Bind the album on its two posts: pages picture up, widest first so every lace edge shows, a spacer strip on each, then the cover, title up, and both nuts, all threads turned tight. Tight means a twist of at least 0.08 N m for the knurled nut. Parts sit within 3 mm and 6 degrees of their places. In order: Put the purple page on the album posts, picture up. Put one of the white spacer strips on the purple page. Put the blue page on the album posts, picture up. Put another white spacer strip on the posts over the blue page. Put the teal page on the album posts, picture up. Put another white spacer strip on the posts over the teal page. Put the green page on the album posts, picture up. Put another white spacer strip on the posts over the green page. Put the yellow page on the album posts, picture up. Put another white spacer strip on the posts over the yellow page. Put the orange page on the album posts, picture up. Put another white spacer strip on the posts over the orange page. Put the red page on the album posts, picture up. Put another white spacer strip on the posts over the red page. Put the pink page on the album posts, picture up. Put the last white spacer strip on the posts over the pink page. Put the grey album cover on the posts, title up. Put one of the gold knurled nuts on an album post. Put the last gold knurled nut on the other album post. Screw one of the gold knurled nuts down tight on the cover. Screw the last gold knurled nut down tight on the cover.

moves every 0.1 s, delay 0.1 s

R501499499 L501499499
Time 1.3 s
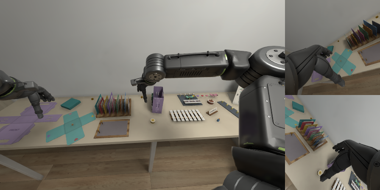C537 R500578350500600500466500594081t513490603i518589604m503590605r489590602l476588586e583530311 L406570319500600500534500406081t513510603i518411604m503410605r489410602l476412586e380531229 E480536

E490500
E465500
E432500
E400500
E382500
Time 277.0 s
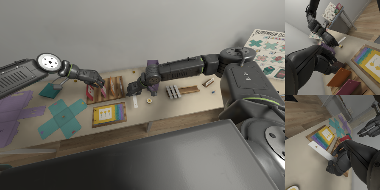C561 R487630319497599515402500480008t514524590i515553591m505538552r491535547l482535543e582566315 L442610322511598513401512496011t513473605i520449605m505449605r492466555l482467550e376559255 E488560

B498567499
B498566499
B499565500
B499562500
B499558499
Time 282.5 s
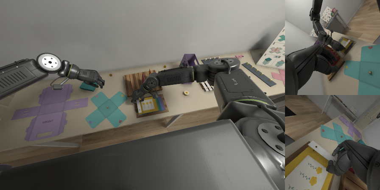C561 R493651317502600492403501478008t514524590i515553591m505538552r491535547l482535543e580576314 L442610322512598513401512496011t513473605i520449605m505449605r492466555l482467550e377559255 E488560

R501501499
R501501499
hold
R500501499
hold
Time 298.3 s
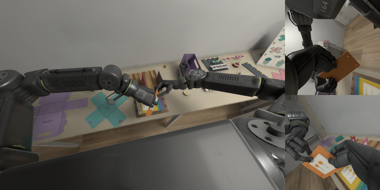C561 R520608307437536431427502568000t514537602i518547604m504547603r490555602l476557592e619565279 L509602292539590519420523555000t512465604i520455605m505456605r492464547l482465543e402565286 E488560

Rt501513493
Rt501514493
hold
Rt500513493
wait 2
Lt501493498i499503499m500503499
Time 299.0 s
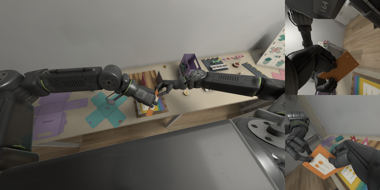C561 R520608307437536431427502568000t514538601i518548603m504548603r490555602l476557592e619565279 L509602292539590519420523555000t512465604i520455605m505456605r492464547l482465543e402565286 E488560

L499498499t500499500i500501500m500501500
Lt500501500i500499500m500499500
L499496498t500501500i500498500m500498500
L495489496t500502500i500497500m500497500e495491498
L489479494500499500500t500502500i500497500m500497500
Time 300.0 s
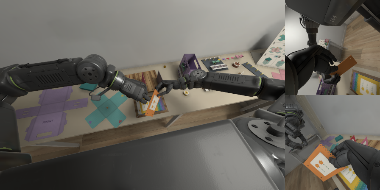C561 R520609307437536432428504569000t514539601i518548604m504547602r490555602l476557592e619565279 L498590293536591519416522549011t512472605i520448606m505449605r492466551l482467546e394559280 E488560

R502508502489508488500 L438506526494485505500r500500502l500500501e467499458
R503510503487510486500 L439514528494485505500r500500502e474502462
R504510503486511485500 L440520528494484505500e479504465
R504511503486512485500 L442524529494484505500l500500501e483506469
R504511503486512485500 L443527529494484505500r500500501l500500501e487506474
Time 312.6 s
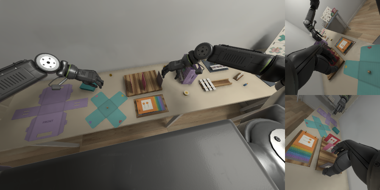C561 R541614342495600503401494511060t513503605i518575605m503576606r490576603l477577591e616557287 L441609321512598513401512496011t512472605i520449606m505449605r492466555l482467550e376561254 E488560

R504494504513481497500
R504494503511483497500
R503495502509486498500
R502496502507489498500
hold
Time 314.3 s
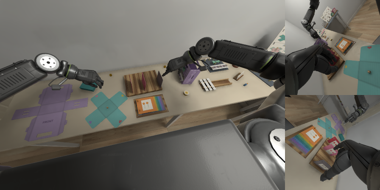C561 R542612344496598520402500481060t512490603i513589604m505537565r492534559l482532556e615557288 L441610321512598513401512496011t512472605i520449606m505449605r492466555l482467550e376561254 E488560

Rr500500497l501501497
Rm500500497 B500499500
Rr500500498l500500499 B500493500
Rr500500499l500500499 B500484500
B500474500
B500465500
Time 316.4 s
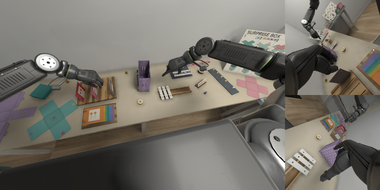C561 R542612344496598520402499481061t512489603i513589604m505537562r492534556l482533550e614557288 L440609321511599513401512496011t512472605i520449606m505449605r492466555l482467550e375561253 E488560

B500484500
hold
hold
hold
B500499500
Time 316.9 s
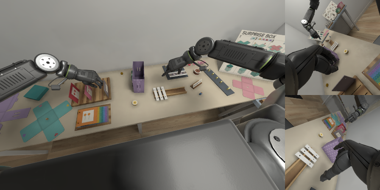C561 R542612344496598520402500481061t512489603i513589604m505537562r492534556l482533550e614557288 L440609321511599513401512496011t512472605i520449606m505449605r492466555l482467550e376561253 E488560

R501502500t500508501i499493501
R501511501498500500500t500511498i499486494
R498523503496500499500t500515492i500483488
R494538506493500498500t500513487i501487487
R493549509492500498500t500510489i501490492
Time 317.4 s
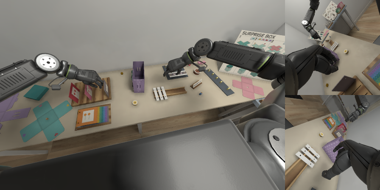C561 R542615345496598518402499481042t513501602i512574599m505537562r492534556l482533550e614558289 L441609321511599513401512496011t512472605i520449606m505449605r492466555l482467550e376561254 E488560

R492558510490500498500t501511493i501489498
R493562510490500498500t501510497i501489500e472524527
R493560510491500498500t501507499i501495500e469525527
R494553508492500498500t500503500i500496500
R496542505495500498500
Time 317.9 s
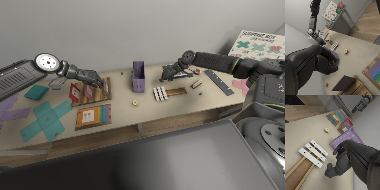C561 R539638349499600504402499481018t514517590i514559592m505537562r492534556l482533550e604566300 L441610321512598513401512496011t512472605i520449606m505449605r492466555l482467550e376561253 E488560

R498531502
R499518500t500503500
R500508499t501504500
Rt500500499i500499499
Rt501502499i501496499m500500499r500500499l500500499
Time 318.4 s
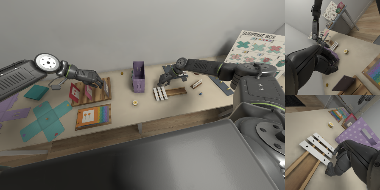C561 R538650350500600500402500481014t514520591i514557592m505536562r492534556l482533550e598573303 L441609321512598513401512496011t512472605i520449606m505449605r492466555l482467550e376561253 E488560

Rt500500499i500499500m500501500l500501500
Rt500504499i500497499m500500499r500500499l500500499
Rt500501501i499502501m500500501r500500501l500500501
Rr500500501
hold
Ri500501500
hold
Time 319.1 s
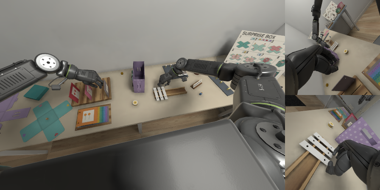C561 R538650350500600500402500481012t514522591i514557592m505537563r492534556l482533551e598573303 L441610321512598513401512496011t512472605i520449606m505449605r492466555l482467550e377561253 E488560

hold
R502503494
R505509487
R507514484
R506515485
R504515490
R502514495
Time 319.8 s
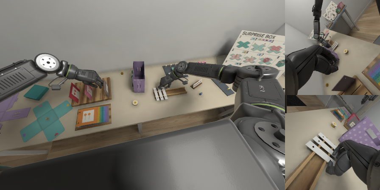C561 R540654346500600500402500481012t514522591i514557592m505537563r492534556l482533551e600574301 L441609321512598513401512496011t512472605i520449606m505449605r492466555l482467550e376561253 E488560

R501510498
R500505499
hold
hold
hold
Rt500504500i500497501
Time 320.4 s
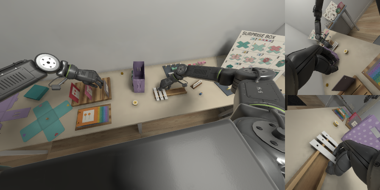C561 R541658345500600500402500481012t514522591i514557591m505537563r492534556l482533551e600576301 L441610321512598513401512496011t512472605i520449606m505449605r492466555l482467550e377561254 E488560

Rt500505500i500496501
R500502499i500496501
Ri500495500
R501502499t500499499i500499499l500500499
Rt501502498i501496498m500500498r500500498l500500498
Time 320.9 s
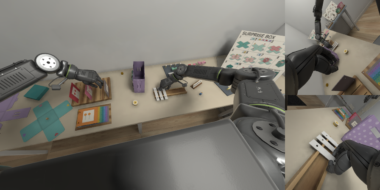C561 R541658346500600500402500481007t514525591i515554592m505537563r492534556l482533551e600576301 L441610322512598513401512496011t512472605i520449606m505449605r492466555l482467550e377561254 E488560

Rt501506497i501493497m500500497l501500498
Rt501507497r500500497l501500498
Rt501508497i501492497m500500497l501501498
Rm500500497r500500498l501500498
Rr500500498l500500498
Rm500500497r500500498l500500498
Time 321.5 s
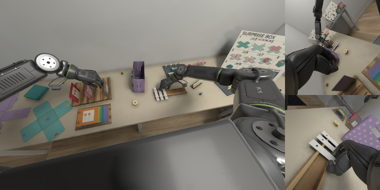C561 R541658345500600500402500481008t514525590i515553591m505537558r492534553l483533547e600576301 L441610321512598513401512496011t512472605i520449606m505449605r492466555l482467550e377561254 E488560

hold
Rm500500497r500500498l500500498
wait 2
R501495499m500501498r500501498l500501499
R501488498
R498478497e506487499
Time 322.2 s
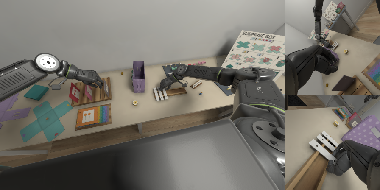C561 R541657345500600500402500481008t514525590i515553591m505537553r492534549l482534544e600576301 L441610321512598513401512496011t512472605i520449606m505449605r492466555l482467550e377561254 E488560

R494468496501500501500e508482499
R486457492502500501500r499501499l500501499
R479448488503500501500
R471443484504500501500
R466442482504500501500
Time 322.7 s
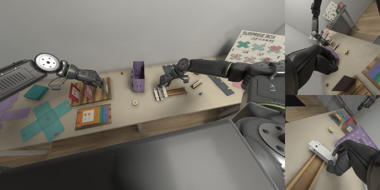C561 R536642343500600503402500481008t515525590i515553591m505538553r491535547l482535543e604568300 L441609321512598513401512496011t512472605i520449606m505449605r492466555l482467550e376561253 E488560

R460445479504500501500
R455451476503499501500e494481509
R448461473503499501500e486482516
R443472471504499501500
R440489469504500501500
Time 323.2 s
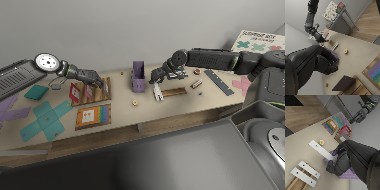C561 R518622334499600508402500481008t515525590i515553591m505538553r491535547l482535543e604560301 L441609321512598513401512496011t512472605i520449606m505449605r492466555l482467550e376561254 E488560

R440503468504500501500
R445517470503500502500
R452525474503500502500
R463526480503500502500
R474522485
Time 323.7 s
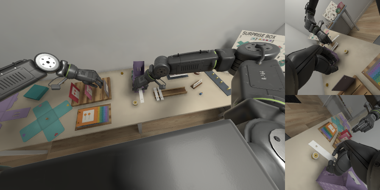C561 R495625323498599514402501481008t515525590i515553591m505538553r491535547l482535543e591560312 L441609321512598513401512496011t512472605i520449606m505449605r492466555l482467550e377561253 E488560

R485514491
R494507495
hold
hold
hold
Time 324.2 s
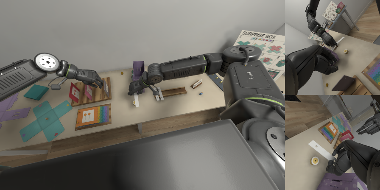C561 R490630320497599515402500481008t515525590i515553591m505538553r491535547l482535543e584564315 L441609321512598513401512496011t512472605i520449606m505449605r492466555l482467550e377561253 E488560

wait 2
B500502500
B500508500
B500517500
B500527500
B500536500
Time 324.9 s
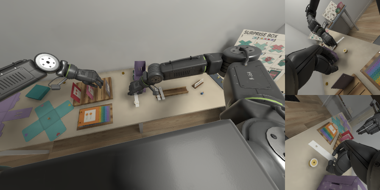C561 R489630320497599515402499481008t515525590i515553591m505538553r491535547l482535543e584564314 L440609321511599513401512496011t512472605i520449606m505449605r492466555l482467550e376561253 E488560

B500543500
B500549501
B500555501
B500560500
B500564500
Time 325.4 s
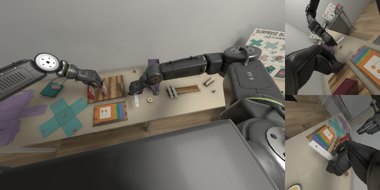C561 R490630320497599515402500481008t515525590i515553591m505538553r491535547l482535543e587564315 L441609321511599513401512496011t512472605i520449606m505449605r492466555l482467550e379561254 E488560

B500566500
B500566501
B499566500
B499564500
B500561500
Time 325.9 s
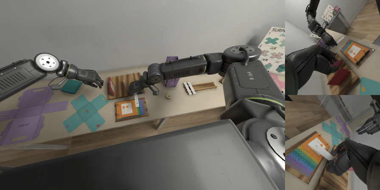C561 R490630320497599515402500481008t515525590i515553591m505538553r491535547l482535543e588564315 L441609321512598513401512496011t512472605i520449606m505449605r492466555l482467550e380561254 E488560

B500557501
B500552501
B500545500
B500537500
B500529500
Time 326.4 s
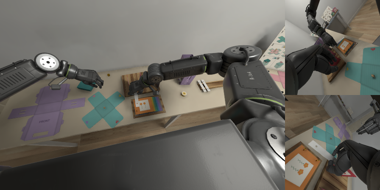C561 R491630321497599515402500481008t515525590i515553591m505538553r491535547l482535543e588564315 L441609321512598513401513496011t512472605i520449606m505449605r492466555l482467550e380561254 E488560

B500521500
B500512500
hold
hold
hold
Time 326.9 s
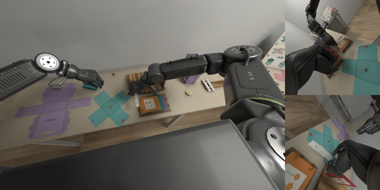C561 R491630321497599515402500481008t515525590i515553591m505538553r491535547l482535543e585564314 L442609322512598513401512496011t512472605i520449606m505449605r492466555l482467550e378561254 E488560

hold
hold
R500506501497500499500
R502514503494500499500
R503524506491500498500
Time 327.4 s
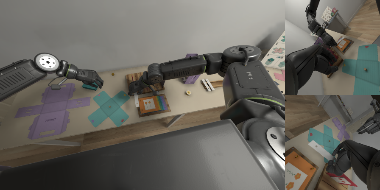C561 R490631321498599513402500481008t515525590i515553591m505538553r491535547l482535543e585565315 L441609321512598513401512496011t512472605i520449606m505449605r492466555l482467550e377561254 E488560

R503530508489500498500
R503532508487500498500
R503531507488500498500
R502526505492500498500
R502521502496500499500
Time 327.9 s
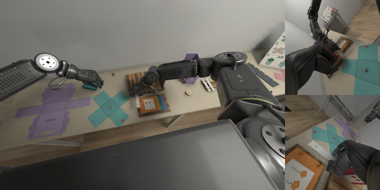C561 R491643323500600497402500480008t515525590i515553591m505538553r491535547l482535543e581571315 L441609321512598513401512496011t512472605i520449606m505449605r492466555l482467550e377561253 E488560

R502513500
hold
hold
R500500499
hold
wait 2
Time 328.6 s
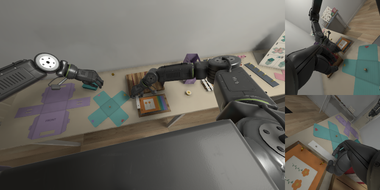C561 R491648324501600495402500480008t515525590i515553591m505538553r491535547l482535543e579574315 L441609321512598513401512496011t512472605i520449606m505449605r492466555l482467550e377561253 E488560

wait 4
R501499500
hold
hold
R501500499
hold
hold
R504500496
R508501492499499500500
R511502490
R512502489
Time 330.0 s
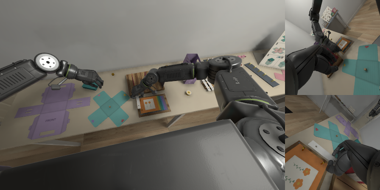C561 R492648323501600495402500480008t515525590i515553591m505538553r491535547l482535543e580575314 L441609321512598513401512496011t512472605i520449606m505449605r492466555l482467550e377561253 E488560

R511502489499499499500e508498497
R510503489499498499500e506498498
R508503491e505499498
R506504494e502501499
R503504497
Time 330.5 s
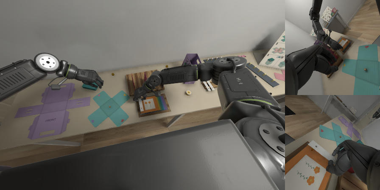C561 R497649319502600493402501478008t515525590i515553591m505538553r491535547l482535543e583574313 L441609321512598513401512496011t512472605i520449606m505449605r492466555l482467550e377561253 E488560

R501503498
hold
R500501498
R500501499
R500501499
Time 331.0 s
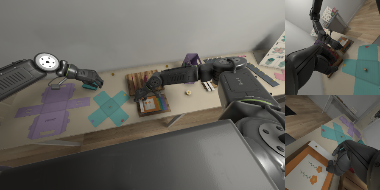C561 R497650319502600493402501478008t515525590i515553591m505538553r491535547l482535543e583574313 L441609321512598513401512496011t512472605i520449606m505449605r492466555l482467550e377561253 E488560

hold
R500501500
R501501500
R501501499
R501501499
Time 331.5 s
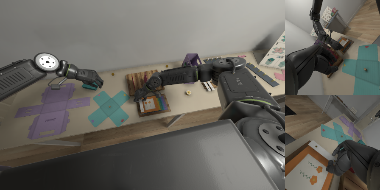C561 R497651319502600493402501478008t515525590i515553591m505538553r491535547l482535543e583575313 L441609321512598513401512496011t512472605i520449606m505449605r492466555l482467550e377561253 E488560

hold
R501501499
R501501499
hold
hold
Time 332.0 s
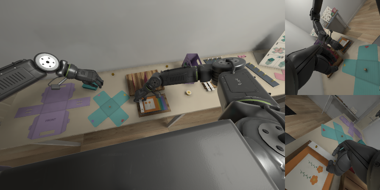C561 R497651319502600493402501478008t515525590i515553591m505538553r491535547l482535543e583575313 L441609321512598513401512496011t512472605i520449606m505449605r492466555l482467550e377561253 E488560

hold
R501500499
R501502499
R501505499501500501500
R500507499
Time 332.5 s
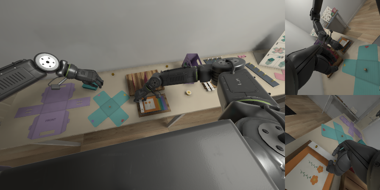C561 R497652319502600493402501478008t515525590i515553591m505538553r491535547l482535543e583575313 L441609321512598513401512496011t512472605i520449606m505449605r492466555l482467550e377561253 E488560

R500507499502500501500
R501499499500500500500
R501497499
hold
hold
